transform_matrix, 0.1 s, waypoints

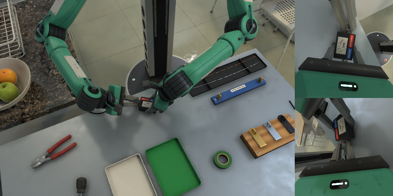R 495 -282 906, -11 76 -64, 72 -38 -58, 17. L 528 -226 900, -24 -44 -86, -88 48 0, 49. Camera 1005 -329 1740, -52 10 -85, 26 96 -4
right matrix: 0.686 0.718 -0.113 0.495 0.522 -0.379 0.764 -0.282 0.506 -0.583 -0.635 0.906; gripper: 0.017
left matrix: -0.411 -0.879 -0.241 0.528 -0.761 0.476 -0.441 -0.226 0.502 0.003 -0.865 0.900; gripper: 0.049

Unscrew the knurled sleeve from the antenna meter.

right matrix: 0.486 0.860 0.154 0.491 0.627 -0.465 0.625 -0.279 0.609 -0.207 -0.765 0.906; gripper: 0.000
left matrix: -0.407 -0.883 -0.234 0.527 -0.764 0.470 -0.442 -0.225 0.501 -0.001 -0.866 0.900; gripper: 0.040
